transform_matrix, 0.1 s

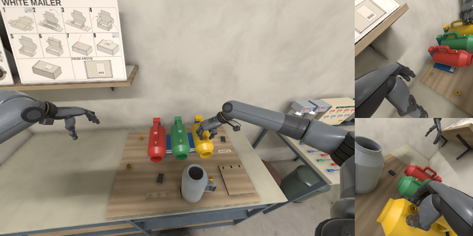R 557 -205 194, -1 0 -100, 17 98 0, 32, tips 16 22 123, 26 71 125, 6 72 125, -13 42 61. L 538 364 337, 0 1 -100, -91 42 0, 87, tips 17 5 123, 28 -98 125, 6 -99 125, -17 -99 121. Base. Head -5 41. Camera 134 -7 723, 75 -6 -66, -9 -100 0
right matrix: -0.985 0.174 -0.008 0.557 0.174 0.985 0.004 -0.205 0.008 0.003 -1.000 0.194; gripper: 0.032; thumb: 0.016 0.022 0.123; index: 0.026 0.071 0.125; middle: 0.006 0.072 0.125; ring: -0.013 0.042 0.061
left matrix: -0.425 -0.905 0.004 0.538 -0.905 0.425 0.005 0.364 -0.006 -0.002 -1.000 0.337; gripper: 0.087; thumb: 0.017 0.005 0.123; index: 0.028 -0.098 0.125; middle: 0.006 -0.099 0.125; ring: -0.017 -0.099 0.121
base: 0.000 0.000 0.000
head: -0.086 0.721

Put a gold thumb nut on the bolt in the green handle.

right matrix: -0.985 0.174 -0.007 0.558 0.174 0.985 0.004 -0.205 0.008 0.003 -1.000 0.196; thumb: 0.016 0.023 0.123; index: 0.025 0.071 0.125; middle: 0.006 0.071 0.125; ring: -0.013 0.041 0.066
left matrix: -0.425 -0.905 0.004 0.539 -0.905 0.425 0.005 0.364 -0.006 -0.002 -1.000 0.337; thumb: 0.017 0.006 0.124; index: 0.028 -0.099 0.125; middle: 0.006 -0.098 0.125
head: -0.085 0.721
